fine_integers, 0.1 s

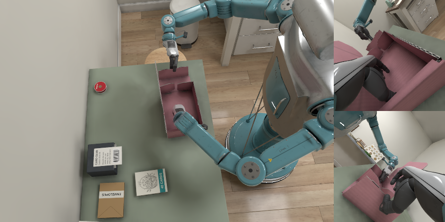R 561 -181 79, 9 60 -80, -6 80 60, 21, tips 16 23 105, 16 74 107, 6 43 75. L 563 47 17, 16 1 -99, -8 100 0, 48, tips 13 -3 124, 14 -88 125, 6 -44 73. Base. Camera 603 563 1143, 0 -45 -89, -100 8 -4
56051,-18060,7947,-420,28865,9603,2061,1649,2310,10488,1641,7395,10734,615,4345,7467,56328,4724,1663,-1221,29821,27,4800,1315,-300,12416,1357,-8828,12519,628,-4372,7319,0,0,0

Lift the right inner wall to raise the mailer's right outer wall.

56103,-16664,6634,-427,28929,9427,2523,1549,1810,10788,1608,7397,10724,616,4346,7478,56156,5017,53,-1120,29969,39,5008,1487,-208,12442,1499,-9106,12531,630,-4373,7331,-2,-7,-3
